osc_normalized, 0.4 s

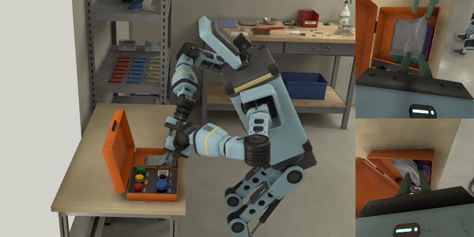R 437 195 67, 31 47 -83, -94 -1 -35, 22. L 431 312 66, 32 -46 -83, -93 -1 -36, 22. Base. Camera 379 2057 1052, 1 -91 -41, -100 -3 3

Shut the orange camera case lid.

[-0.030, -0.089, 0.163, 0.001, 0.008, -0.001, 0.59, -0.032, 0.086, 0.164, 0.000, 0.012, 0.000, 0.55, 0.000, 0.000, 0.000]
